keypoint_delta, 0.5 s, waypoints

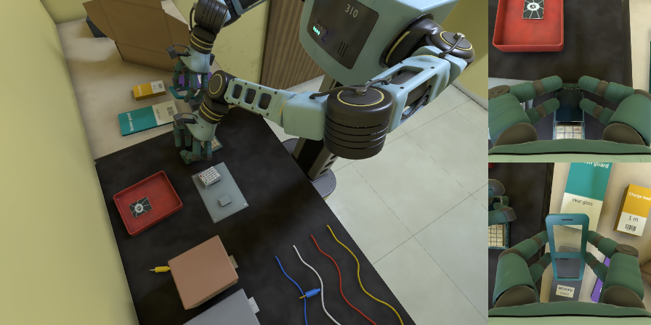R -152 521 539, -38 88 -28, -59 0 81, 46, tips 19 -33 130, 19 29 131, -19 28 131, -19 -33 131. L -144 567 349, -54 77 -35, -55 0 84, 18, tips 19 18 107, 19 -16 107, -19 -22 110, -19 22 110. Base. Camera 597, 4 87 49, 100 -4 0

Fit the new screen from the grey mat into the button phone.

R500499499493502512510501489t500530491i500454474m500455474r500546480 L500510500499500504503500496t500500500i500501500m500505497r500495497 B500500500
